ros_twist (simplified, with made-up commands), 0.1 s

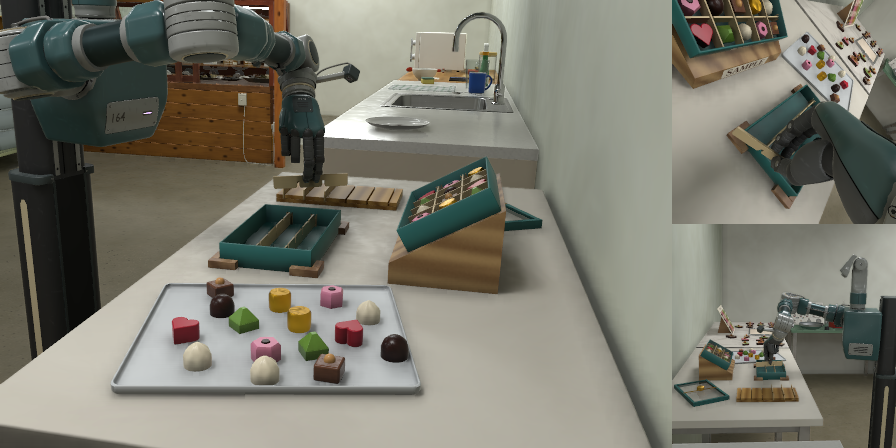R 442 96 95, 1 1 -100, 59 -81 0, 0, tips 16 38 125, 24 54 125, 6 53 126, -10 41 63, -22 39 57. Base. Camera 992 -927 352, -42 86 -29, 90 44 3

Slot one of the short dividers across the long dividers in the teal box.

twist: {linear: {x: 0.016, y: -0.123, z: -0.020}, angular: {x: -0.02, y: 0.02, z: -0.76}}
gripper: {position: 0.000}
thumb: {thumb_x: 0.000, thumb_y: 0.000, thumb_z: 0.000}
index: {index_x: 0.000, index_y: 0.000, index_z: 0.000}
middle: {middle_x: 0.000, middle_y: 0.000, middle_z: 0.000}
ring: {ring_x: 0.000, ring_y: 0.000, ring_z: 0.000}
little: {little_x: 0.000, little_y: 0.000, little_z: 0.000}
cmd_vel: {linear: {x: 0.000, y: 0.000}, angular: {z: 0.00}}
